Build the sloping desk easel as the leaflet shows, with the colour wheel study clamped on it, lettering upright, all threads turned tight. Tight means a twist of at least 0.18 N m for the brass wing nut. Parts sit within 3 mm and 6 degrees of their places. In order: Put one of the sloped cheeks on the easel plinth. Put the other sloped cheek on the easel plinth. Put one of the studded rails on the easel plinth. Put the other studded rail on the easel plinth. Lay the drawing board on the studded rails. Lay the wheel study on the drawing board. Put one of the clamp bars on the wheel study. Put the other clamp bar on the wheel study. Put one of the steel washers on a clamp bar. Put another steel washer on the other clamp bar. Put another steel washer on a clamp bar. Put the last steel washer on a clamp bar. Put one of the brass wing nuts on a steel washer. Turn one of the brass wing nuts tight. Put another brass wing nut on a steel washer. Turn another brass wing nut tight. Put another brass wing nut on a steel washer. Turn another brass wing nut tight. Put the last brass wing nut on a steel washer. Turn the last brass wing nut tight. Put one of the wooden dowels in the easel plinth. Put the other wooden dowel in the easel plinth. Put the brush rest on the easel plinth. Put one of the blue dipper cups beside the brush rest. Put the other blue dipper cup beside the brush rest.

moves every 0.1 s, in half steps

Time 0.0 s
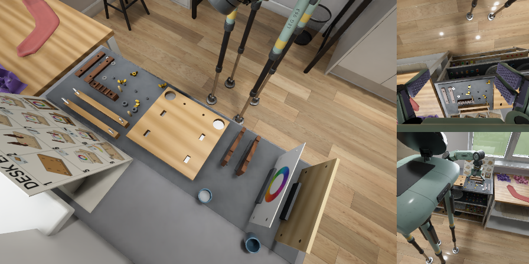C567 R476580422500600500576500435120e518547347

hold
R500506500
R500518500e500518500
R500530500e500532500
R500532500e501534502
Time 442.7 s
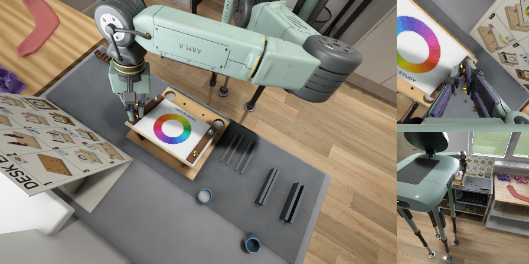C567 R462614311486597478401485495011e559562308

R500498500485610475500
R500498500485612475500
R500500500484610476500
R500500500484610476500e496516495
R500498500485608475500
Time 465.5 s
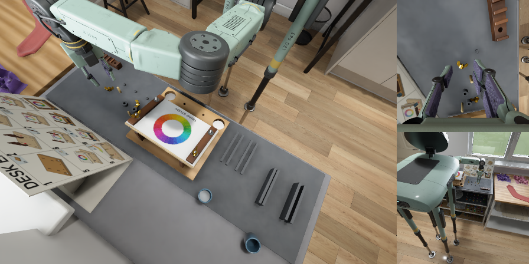C567 R423629353500600500581500559042e506570316

R498498507500574500500
R497514505500542500500
R501526502500518500500
R500522500
R500510500
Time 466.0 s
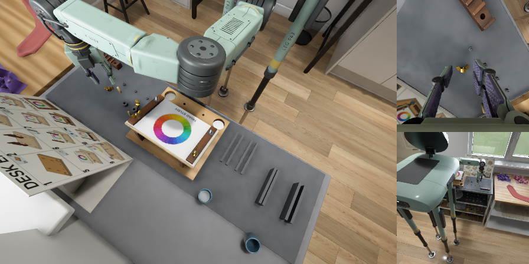C567 R423633354500600500597500526042e505573316

hold
hold
R502518499500496500500
R502536499500492500500
R500544500
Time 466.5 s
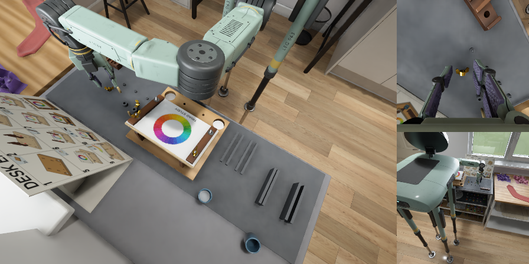C567 R423638354500600500596500530042e505575316

R498536501
R500522500
hold
hold
R500504500500500500490
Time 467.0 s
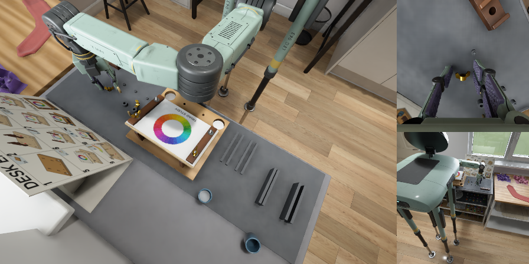C567 R423641354500600500596500530042e505577315

R500504500500500500490
R500504500500500500490
R499504498500500500492
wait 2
R500502500
R500496500
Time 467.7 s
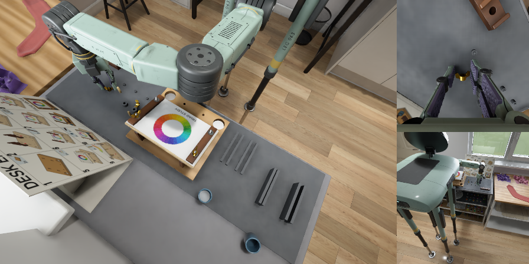C567 R423641354500600500595500530031e505577315

R500488500
R500488500
hold
hold
R501490497503488509500
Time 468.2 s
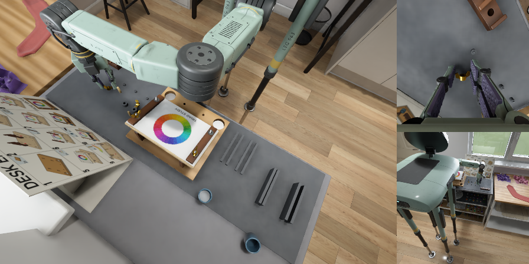C567 R423639354500600500595500530031e505576316

R503482495507476521500
R504484492510466530500
R502492493514460535500
R501498496519456538500e581538465
R501498496523456539500
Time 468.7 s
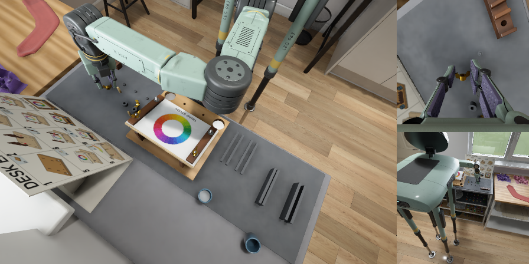C567 R423637352473596506579519558031e521580308

R499500496528458539500
R499500496529460537500
R499500498533462535500
R500502500535464535500
R500504500537466536500
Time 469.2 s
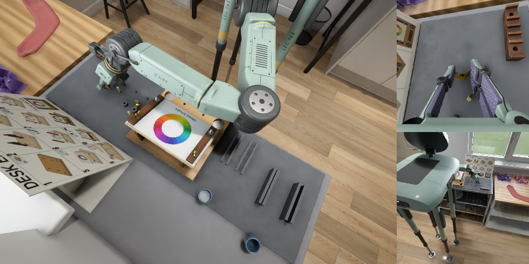C567 R423637351440578514545520587031e541596304

R498502501539468534500
R498502501537474530500
R498502501532480525500
R499508498520488515500
R500512500508494506500
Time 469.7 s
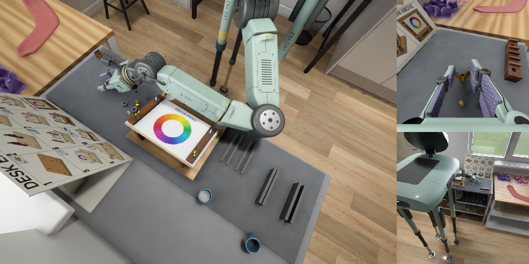C567 R423637351420557518523501597031e555619308

R500510500
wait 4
R499502498
hold
R499504498
hold
hold
R499504498500500500509
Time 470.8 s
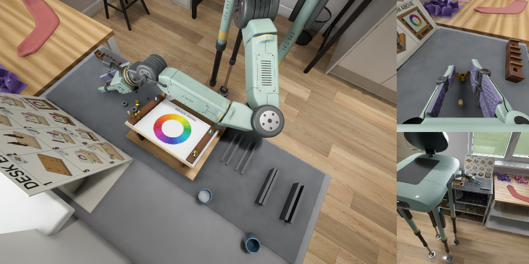C567 R423639351419556518522500598031e556621309

hold
hold
hold
hold
hold
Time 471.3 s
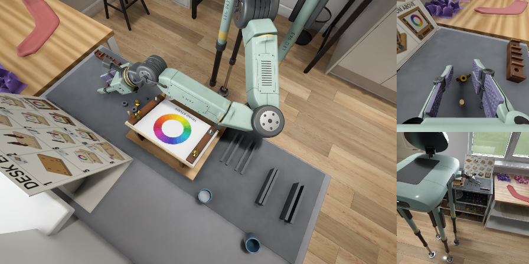C567 R423639351419556518521500598039e556621309

R501486502497502497486
R501472502492504494500
R501470502477516487500
R501480502460528473500
R500484500448542463500
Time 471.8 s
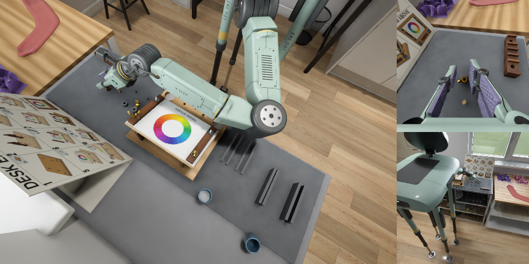C567 R423634351427566517532512594026e549606304

R502484499441554454500
R501484497446562453500e399378513
R500484500451566449500e391406526
R500486500458570449500
R500484500463572447500
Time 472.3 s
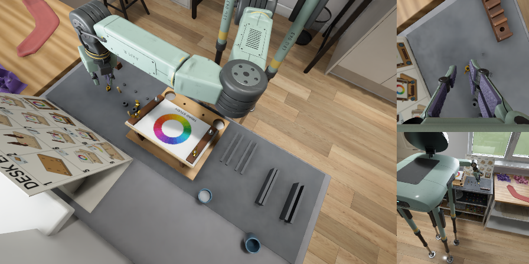C567 R423630351470595507584523550026e523576308

R499492498475564451500
R498498501484552459500
R498516501492532475500
R500528500
R501524497
